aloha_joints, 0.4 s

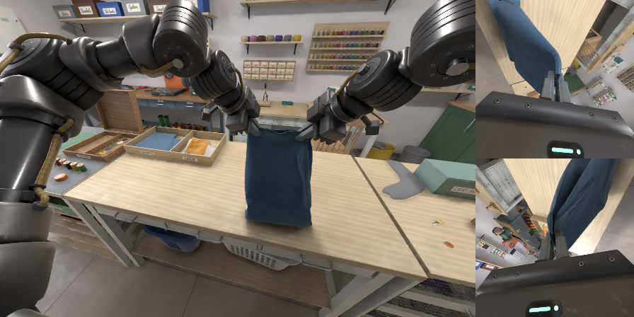R joints 122 26 -88 105 -67 3 78, 581 -63 1248, 51 41 -75, -82 -1 -57, 6. L joints 122 26 -87 106 -69 2 80, 580 65 1248, 53 -40 -75, 82 1 57, 5. Torso joints 738. Base. Camera 138 20 1451, 80 19 -57, 23 -97 0
[2.126, 0.460, -1.511, 1.841, -1.212, 0.034, 1.391, 0.05, 2.136, 0.461, -1.537, 1.829, -1.178, 0.058, 1.359, 0.06, 0.738, 0.000, 0.000, 0.000]

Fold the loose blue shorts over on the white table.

[2.125, 0.461, -1.512, 1.841, -1.212, 0.032, 1.390, 0.00, 2.136, 0.461, -1.537, 1.828, -1.177, 0.057, 1.357, 0.06, 0.738, 0.000, 0.000, 0.000]
